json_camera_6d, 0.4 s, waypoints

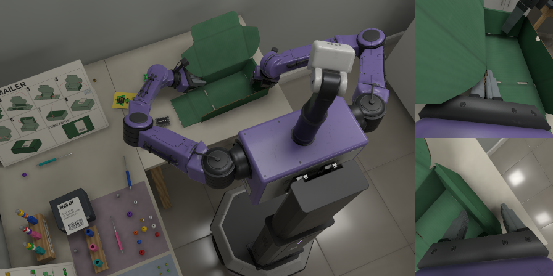R 221 -226 1724, -7 18 98, 99 12 5, 72. L -24 -229 1720, 78 0 62, 30 87 -39, 7. Base. Camera 2321, 0 -40 -91
{"right": {"position": [0.221, -0.226, 1.724], "rotation": [0.109, -0.975, 0.191, 0.991, 0.121, 0.050], "gripper": 0.072}, "left": {"position": [-0.024, -0.229, 1.720], "rotation": [0.545, -0.490, -0.680, 0.303, 0.871, -0.385], "gripper": 0.007}, "base": [0.000, 0.000, 0.000]}

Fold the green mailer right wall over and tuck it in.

{"right": {"position": [0.198, -0.271, 1.748], "rotation": [-0.339, -0.940, -0.041, 0.937, -0.341, 0.071], "gripper": 0.042}, "left": {"position": [-0.024, -0.229, 1.721], "rotation": [0.539, -0.506, -0.673, 0.333, 0.862, -0.381], "gripper": 0.000}, "base": [0.000, 0.000, 0.000]}
